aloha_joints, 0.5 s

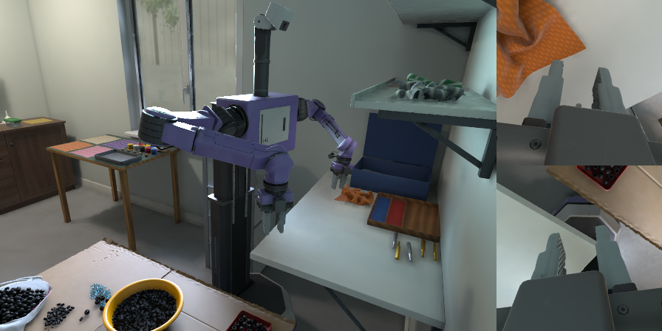R joints 148 79 20 129 -64 -89 103, 383 -327 181, 0 1 -100, -55 -84 -1, 33. L joints 101 108 47 136 -87 -84 24, 267 357 72, -6 -8 -99, -54 -84 10, 33. Torso joints 821. Base. Camera 842 -967 651, -62 71 -33, 75 67 2
[1.765, 1.881, 0.812, 2.376, -1.516, -1.464, 0.413, 0.35, 2.587, 1.379, 0.352, 2.244, -1.112, -1.548, 1.790, 0.36, 0.821, 0.000, 0.000, 0.000]

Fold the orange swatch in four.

[1.739, 1.757, 0.680, 2.376, -1.813, -1.323, 0.516, 0.35, 2.586, 1.376, 0.354, 2.243, -1.112, -1.546, 1.789, 0.36, 0.821, 0.000, 0.000, 0.000]
